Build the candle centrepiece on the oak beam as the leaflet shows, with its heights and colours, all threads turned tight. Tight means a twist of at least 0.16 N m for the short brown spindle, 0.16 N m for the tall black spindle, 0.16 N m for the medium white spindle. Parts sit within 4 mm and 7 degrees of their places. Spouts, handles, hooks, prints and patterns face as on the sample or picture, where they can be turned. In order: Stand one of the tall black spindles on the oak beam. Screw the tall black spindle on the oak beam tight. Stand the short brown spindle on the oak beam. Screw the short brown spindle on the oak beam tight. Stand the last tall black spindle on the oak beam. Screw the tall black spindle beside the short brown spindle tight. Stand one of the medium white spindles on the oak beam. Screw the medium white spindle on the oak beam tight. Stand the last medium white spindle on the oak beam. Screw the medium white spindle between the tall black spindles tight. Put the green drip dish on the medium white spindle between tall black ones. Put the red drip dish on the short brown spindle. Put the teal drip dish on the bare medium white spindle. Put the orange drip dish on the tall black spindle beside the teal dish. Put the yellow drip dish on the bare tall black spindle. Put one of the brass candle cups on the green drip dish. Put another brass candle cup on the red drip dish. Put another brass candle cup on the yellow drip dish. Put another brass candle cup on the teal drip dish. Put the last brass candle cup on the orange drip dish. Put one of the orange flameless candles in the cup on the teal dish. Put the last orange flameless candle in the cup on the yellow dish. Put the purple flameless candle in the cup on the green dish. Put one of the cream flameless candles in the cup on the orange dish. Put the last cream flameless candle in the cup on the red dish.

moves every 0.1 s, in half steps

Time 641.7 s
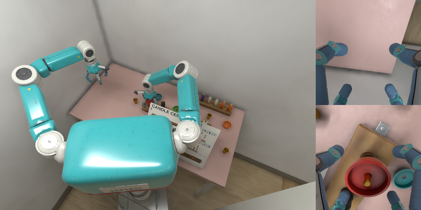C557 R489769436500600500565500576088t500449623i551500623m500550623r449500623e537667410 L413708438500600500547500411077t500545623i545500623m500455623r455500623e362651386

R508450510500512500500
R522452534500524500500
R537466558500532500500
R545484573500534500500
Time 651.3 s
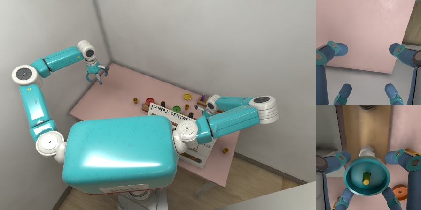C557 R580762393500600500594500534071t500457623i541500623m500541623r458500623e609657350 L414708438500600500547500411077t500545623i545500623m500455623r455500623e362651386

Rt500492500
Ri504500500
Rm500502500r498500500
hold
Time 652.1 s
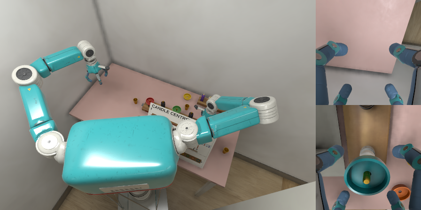C557 R580762393500600500594500534088t500449623i550500623m500550623r449500623e609656349 L414708438500600500547500411077t500545623i545500623m500455623r455500623e362651386

R531448502
R568456507
R596472513
R607486515
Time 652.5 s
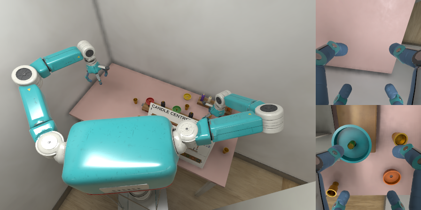C557 R591753395500600500594500534088t500449623i550500623m500550623r449500623e611655339 L414708437500600500547500411077t500545623i545500623m500455623r455500623e362651386

R607500515
R604514516502500499500
R597534515
R578562511500500500500
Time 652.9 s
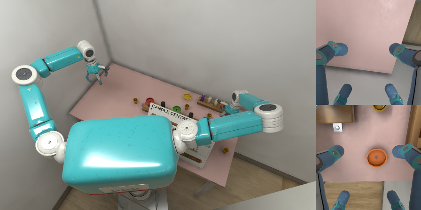C557 R616756398500600500594500533088t500449623i550500623m500550623r449500623e611656342 L414708438500600500547500411077t500545623i545500623m500455623r455500623e362651386

R553578509
R529574503
R511554500
R502524499
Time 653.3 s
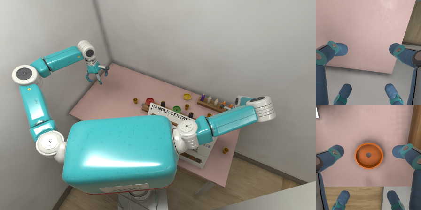C557 R624771399500600499594500533088t500449623i550500623m500550623r449500623e609662354 L414708438500600500547500411077t500545623i545500623m500455623r455500623e362651386

R499504498
hold
hold
R502518499t500505500i495500500m500495500r505500500
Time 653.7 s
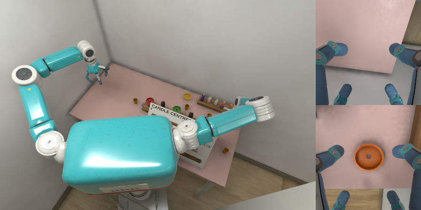C557 R624772399500600500594500533088t500449623i550500623m500550623r449500623e609663355 L414708438500600500547500411077t500545623i545500623m500455623r455500623e362651386

R502542499502502499500
R502556499t500505500i495500500m500495500r505500500
R502556499500500500500t500503500i495500500m500495500r505500500
R501546497t500504500i495500500m500495500r505500500
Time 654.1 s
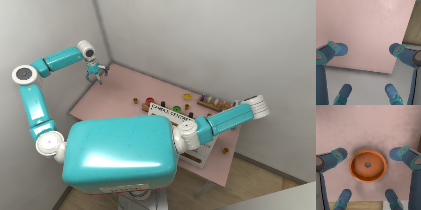C557 R624783399500600500594500533077t500454623i545500623m500545623r455500623e608670361 L414708438500600500547500411077t500545623i545500623m500455623r455500623e362651386

R499532498t500504500i495500500m500495500r505500500
R499516498t500505500i495500500m500495500r505500500
Rt500505500i495500500m500495500r505500500
Rt500505500i495500500m500495500r505500500
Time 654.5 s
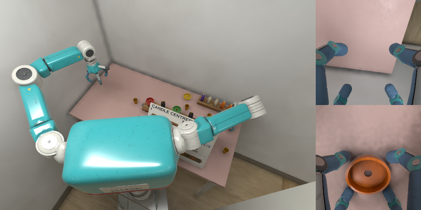C557 R624788399500600500594500533068t500459623i540500623m500540623r459500623e608673363 L414708438500600500547500411077t500545623i545500623m500455623r455500623e362651386

R500496500t500505500i495500500m500495500r505500500
Rt500505500i495500500m500495500r505500500
Rt500505500i495500500m500495500r505500500
Rt500505500i495500500m500495500r505500500
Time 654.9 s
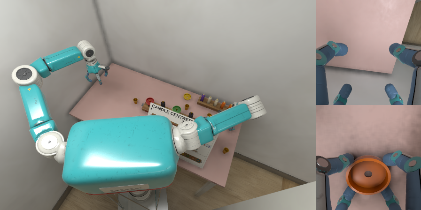C557 R624788399500600500594500533057t500465623i535500623m500535623r465500623e608673363 L414708438500600500547500411077t500545623i545500623m500455623r455500623e362651386

Rt500503499i496500499m500496499r504500499
Rt500509497i487500496m500487496r513500496
Rt500515494i478500492m500478492r522500492
R499494498t500517494i476500491m500476491r524500491
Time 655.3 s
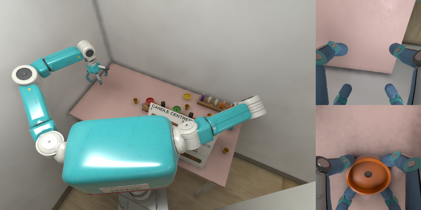C557 R624788399500600500594500533053t500467623i533500623m500533623r467500623e608673363 L414708438500600500547500411077t500545623i545500623m500455623r455500623e362651386

R492474501
R480452508
R461438520e505462476
R440434529
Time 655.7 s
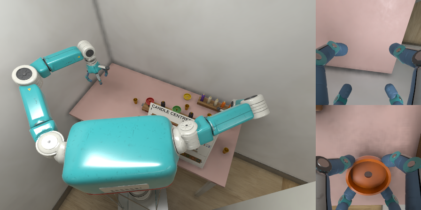C557 R619780402500600500594500533052t500467623i533500623m500533623r467500623e608667360 L414708438500600500547500411077t500545623i545500623m500455623r455500623e362651386

R434434533 L499498498
R428436536
R423436529
R422436521
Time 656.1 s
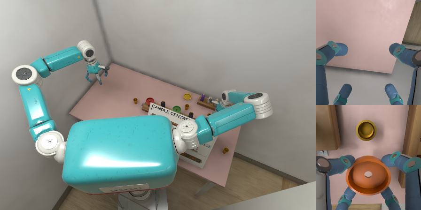C557 R604766409500600501594500533052t500467623i533500623m500533623r467500623e608661358 L413708438500600500547500411077t500545623i545500623m500455623r455500623e362651386

R422436510
R419436503
R420436496
R421438491
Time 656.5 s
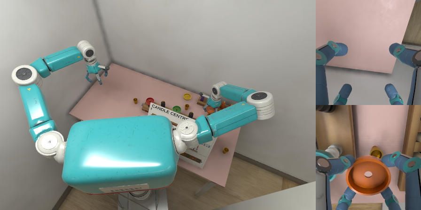C557 R586753411500600501595500533052t500467623i533500623m500533623r467500623e608656355 L413708438500600500547500411077t500545623i545500623m500455623r455500623e362651386

R420436485
R421438480
R421438476e491478504
R425442474498498501500e490480508
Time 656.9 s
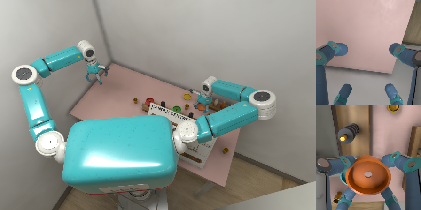C557 R569740408500600501595500532052t500467623i533500623m500533623r467500623e607653354 L414708438500600500547500411077t500545623i545500623m500455623r455500623e362651386

R434448477
R451462481
R474478489500500500500
hold
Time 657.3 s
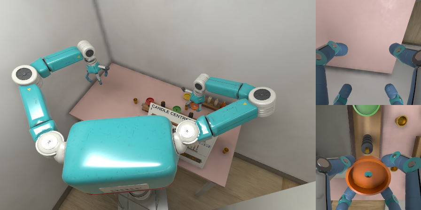C557 R558731404500600501594500533052t500467623i533500623m500533623r467500623e606650356 L414708438500600500547500411077t500545623i545500623m500455623r455500623e362651386

R499496498
hold
R499502498
R496530500
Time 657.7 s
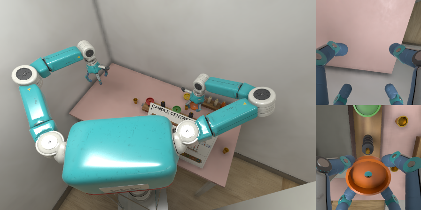C557 R558732404500600501594500533052t500467623i533500623m500533623r467500623e606650356 L413708438500600500547500411077t500545623i545500623m500455623r455500623e362651386

R494558500
R496570502
R498566501
R499546498
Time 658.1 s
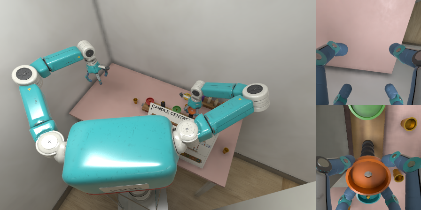C557 R557747404500600500594500533052t500467623i533500623m500533623r467500623e604654363 L413708438500600500547500411077t500545623i545500623m500455623r455500623e362651386

R499524498
R499514498
R502514499
R502514499
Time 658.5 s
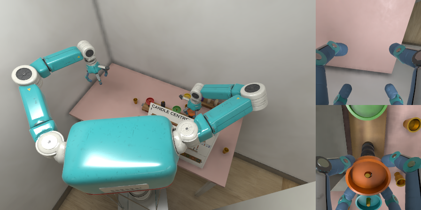C557 R557751404500600500594500533052t500467623i533500623m500533622r467500623e603656366 L413708438500600500547500411077t500545623i545500623m500455623r455500623e362651386

R500514500
R500514500
R500512500
R500508500
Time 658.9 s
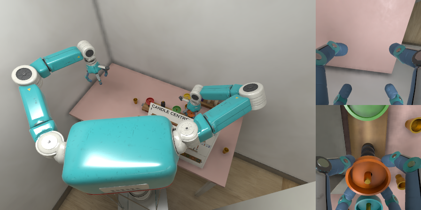C557 R557754404500600500594500533052t500467623i533500623m500533622r467500623e603657367 L413708438500600500547500411077t500545623i545500623m500455623r455500623e362651386

hold
hold
R500498500
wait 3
Rt500514496i481500494m500480494r520500494
Rt500506499i492500498m500491498r509500498
Rt500499500i501500500m500501500r499500500
Rt500498500i502500500m500502500r498500500
Rt500497500i503500500m500503500r497500500
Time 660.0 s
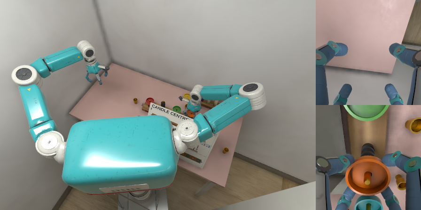C557 R557754404500600500594500533056t500465623i534500623m500535623r465500623e603657368 L413708438500600500547500411077t500545623i545500623m500455623r455500623e362651386

Rt500497500i504500500m500503500r497500500
Rt500490500i510500500m500510500r490500500
Rt500486500i515500500m500514500r486500500
Rm500513500
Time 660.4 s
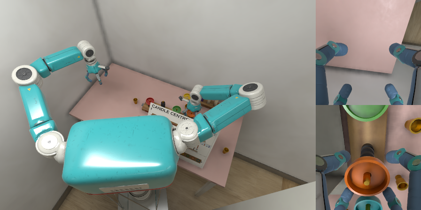C557 R557755404500600500594500533068t500459623i540500623m500540623r459500623e603657368 L413708438500600500547500411077t500545623i545500623m500455623r455500623e362651386

Ri508500500m500508500
hold
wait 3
R500496500
R499478507
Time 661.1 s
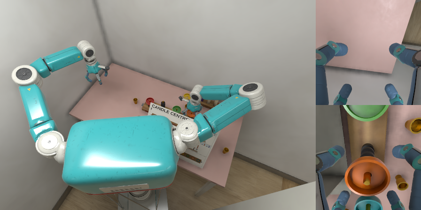C557 R557755404500600500594500533087t500450623i550500623m500550623r450500623e603657368 L413708438500600500547500411077t500545623i545500623m500455623r455500623e362651386

R494456517
R486442540
R480440567
R482468587
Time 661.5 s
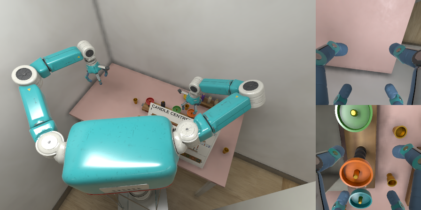C557 R554744413500600500594500533087t500450623i550500623m500550623r449500623e601654370 L414708437500600500547500411077t500545623i545500623m500455623r455500623e362651386

R488506598
R497540594e452524573
R502558585
R508564583
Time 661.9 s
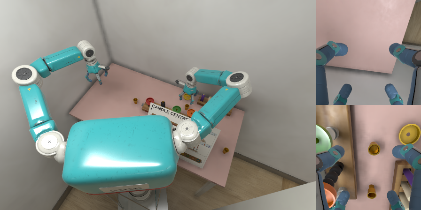C557 R553751434500600500594500533087t500450623i550500623m500550623r449500623e591659385 L413708438500600500547500411077t500545623i545500623m500455623r455500623e362651386

R512566582
R518564581
R524560581
R527550571
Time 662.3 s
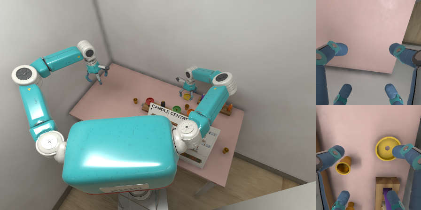C557 R556764449500600500594500533087t500450623i550500623m500550623r449500623e582673395 L413708438500600500547500411077t500545623i545500623m500455623r455500623e362651386

R523540557
R515522533
R506506510
hold
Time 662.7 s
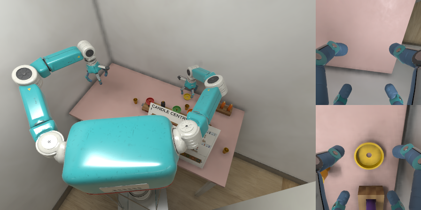C557 R560772460500600500594500533087t500450623i550500623m500550623r449500623e576681399 L413708438500600500547500411077t500545623i545500623m500455623r455500623e362651386

hold
R500520500t500503500i497500500m500497500r503500500
R501544502t500506500i495500500m500495500r505500500
R500558500i495500500m500495500r505500500
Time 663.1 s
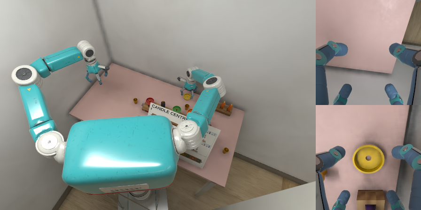C557 R560777460500600500594500533083t500452623i548500623m500548623r451500623e574685400 L413708438500600500547500411077t500545623i545500623m500455623r455500623e362651386

R500558500i495500500m500495500r505500500e474544506
R500546500t500504500i495500500m500495500r505500500e476536505
R499532498t500505500i495500500m500495500r505500500e482528503
R499514498i495500500m500495500r505500500
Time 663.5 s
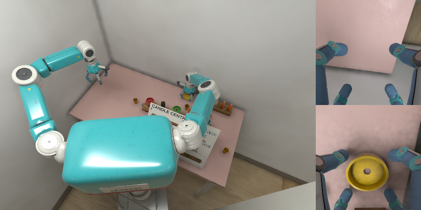C557 R560788460500600500594500533072t500458623i543500623m500543623r457500623e570693401 L413708438500600500547500411077t500545623i545500623m500455623r455500623e362651386

R501502497t500505500i495500500m500495500r505500500
Rt500505500i495500500m500495500r505500500
Rt500505500i495500500m500495500r505500500
Rt500505500i495500500m500495500r505500500
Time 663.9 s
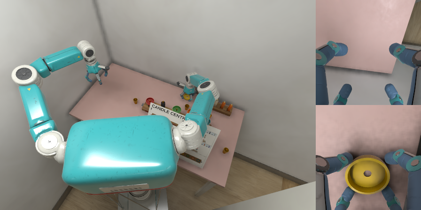C557 R560788460500600500594500533062t500463623i538500623m500538623r462500623e569693400 L413708438500600500547500411077t500545623i545500623m500455623r455500623e362651386

Rt500505500i495500500m500495500r505500500
Rt500502500i495500500m500495500r505500500
Ri499500500m500499500r501500500
Rt500507498i491500498m500490498r510500498
Rt500514496i482500494m500481494r519500494
R499492498t500518494i476500491m500475491r525500491
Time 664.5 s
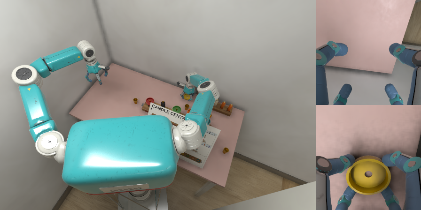C557 R560788460500600500594500533055t500467623i534500623m500535623r465500623e569693400 L413708438500600500547500411077t500545623i545500623m500455623r455500623e362651386

R493472492
R483450485500496500500i478500492
R465432473500494500500
R449424460500492500500
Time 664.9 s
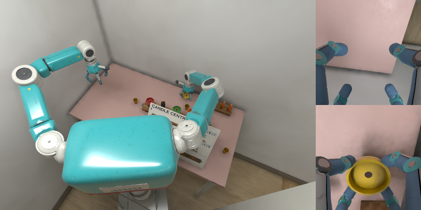C557 R556779457500600500593500536053t500468623i533500622m500534623r466500623e574684400 L414708438500600500547500411077t500545623i545500623m500455623r455500623e362651386

R442424452500490500500e521426494
R439426451498490501500e510430494
R437426450498490501500
R437428452500490500500
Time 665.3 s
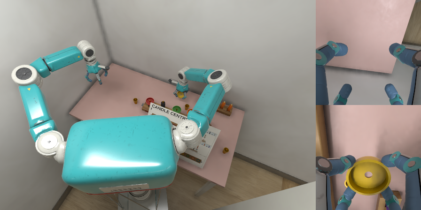C557 R542763448500600500591500542053t500468623i533500622m500534623r466500623e578669398 L413708438500600500547500411077t500545623i545500623m500455623r455500623e362650386

R437430450500490500500
R437430452500490500500
R435430453498490501500
R437428452498490501500
